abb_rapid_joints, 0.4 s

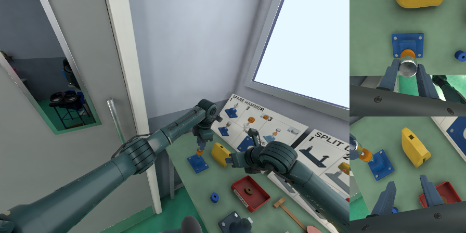R joints 24 44 -30 129 -144 90 36, 450 -204 167, 54 11 -83, 22 -98 1, 46. L joints 66 -14 -51 49 41 -103 156, 534 -72 153, 0 -1 -100, -95 -30 0, 32. Torso joints 492. Base. Camera 118 10 589, 83 9 -55, 11 -99 0
T_ROB_R: MoveAbsJ [24.4,44.2,-30.0,129.5,-144.0,89.9,35.7], vmax, fine, tool0;
T_ROB_R: g_MoveTo 45.8;
T_ROB_L: MoveAbsJ [65.6,-13.8,-50.6,49.3,41.3,-103.0,155.7], vmax, fine, tool0;
T_ROB_L: g_MoveTo 32.5;
Set_torso [492.0];
Set_base [0.0,0.0,0.0];

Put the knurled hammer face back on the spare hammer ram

T_ROB_L: MoveAbsJ [64.9,-14.0,-51.0,48.5,40.9,-101.7,155.4], vmax, fine, tool0;
T_ROB_L: g_MoveTo 22.5;
Set_base [0.1,0.1,0.0];
